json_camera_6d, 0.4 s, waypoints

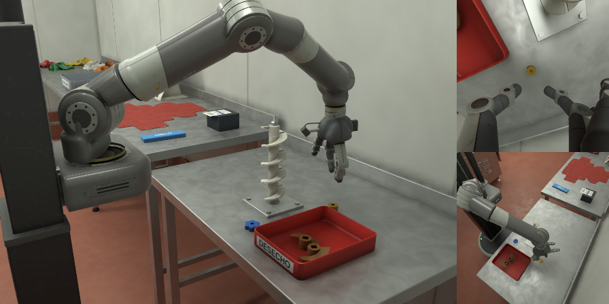R 323 54 1276, 9 92 38, -7 -37 93, 44, tips 0 -35 176, 30 124 157, 0 32 178, -30 124 157. Camera 610, -1 -94 -33
{"arm": {"position": [0.323, 0.054, 1.276], "rotation": [-0.993, 0.115, -0.034, -0.074, -0.370, 0.926], "gripper": 0.044, "thumb": [0.000, -0.035, 0.176], "index": [0.030, 0.124, 0.157], "middle": [0.000, 0.032, 0.178], "ring": [-0.030, 0.124, 0.157]}}

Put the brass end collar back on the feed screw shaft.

{"arm": {"position": [0.325, 0.157, 1.312], "rotation": [-0.989, 0.061, -0.131, -0.144, -0.363, 0.921], "gripper": 0.044, "thumb": [0.000, -0.035, 0.176], "index": [0.030, 0.124, 0.157], "middle": [0.000, 0.033, 0.178], "ring": [-0.030, 0.125, 0.158]}}
